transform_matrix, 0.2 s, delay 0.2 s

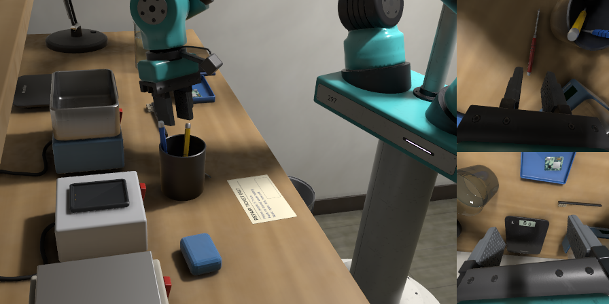R 598 -288 1062, 0 0 -100, 0 100 0, 94. L 711 0 936, -3 24 -97, 99 15 1, 30. Camera 1110 751 1358, -49 -71 -50, -84 54 5
right matrix: -1.000 0.000 0.000 0.598 0.000 1.000 0.000 -0.288 0.000 0.000 -1.000 1.062; gripper: 0.094
left matrix: -0.148 0.989 -0.026 0.711 0.959 0.150 0.240 0.000 0.241 0.010 -0.970 0.936; gripper: 0.030

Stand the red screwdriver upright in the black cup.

left matrix: -0.150 0.988 -0.027 0.710 0.959 0.152 0.238 0.000 0.239 0.010 -0.971 0.930
